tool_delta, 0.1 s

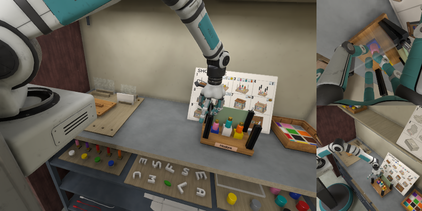R 276 346 628, 10 99 3, 94 -9 -32, 15, tips 0 -16 146, 112 -36 129, 9 12 146, -10 12 146, -112 -36 129. Base. Camera 486, 3 46 89, 100 -6 0

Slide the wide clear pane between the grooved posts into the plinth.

R500500500500500500502t500499501i500500500m501501500r500502500l500500500 B500500500
